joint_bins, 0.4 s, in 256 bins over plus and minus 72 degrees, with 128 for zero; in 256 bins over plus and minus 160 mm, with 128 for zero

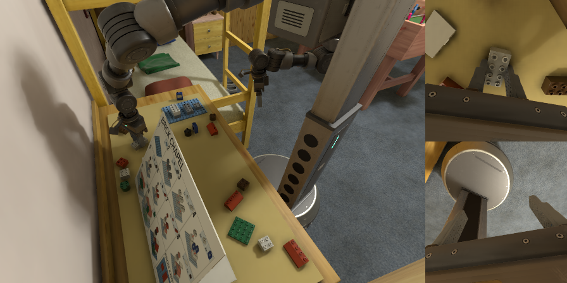R joints -2 -4 -53 97 -9 -110 20, 231 16 21, -11 -14 -98, 67 -74 3, 110. L joints 48 72 -96 74 -43 0 15, 335 636 27, 0 0 -100, 98 22 0, 30. Torso joints 857. Base. Camera -339 788 665, 54 -43 -72, -64 -77 -1

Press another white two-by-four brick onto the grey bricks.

128 128 128 128 128 128 128 255 131 132 133 146 119 118 151 0 128 128 128 128
